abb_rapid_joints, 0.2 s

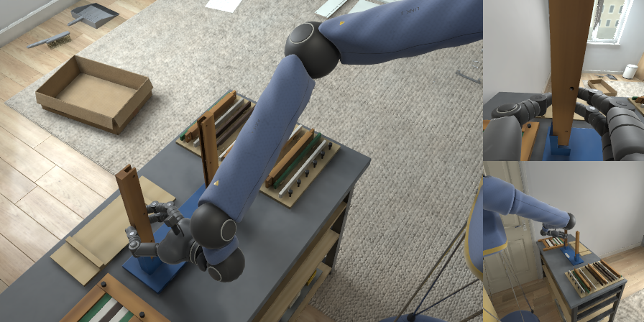R joints 64 -5 -106 80 -61 -96 -97, 800 283 214, 95 -10 -30, -12 -99 -3, 34, tips 0 -28 176, 15 29 177, -15 28 177. Torso joints 921. Base. Camera 262 712 1189, 33 -55 -76, -87 -49 -2
MoveAbsJ [64.1,-5.4,-106.4,80.0,-60.6,-95.6,-97.4], vmax, fine, tool0;
g_MoveTo 33.5;
Set_thumb [0.0,-27.6,176.0];
Set_index [15.2,28.7,177.1];
Set_middle [-15.2,28.1,177.0];
Set_torso [920.6];
Set_base [0.0,0.0,0.0];

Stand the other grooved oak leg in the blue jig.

MoveAbsJ [64.3,-6.0,-108.0,79.0,-59.9,-94.3,-96.5], vmax, fine, tool0;
g_MoveTo 18.8;
Set_thumb [0.0,-4.6,167.6];
Set_index [15.2,10.3,170.9];
Set_middle [-15.2,10.7,171.4];
Set_base [0.1,0.2,0.0];
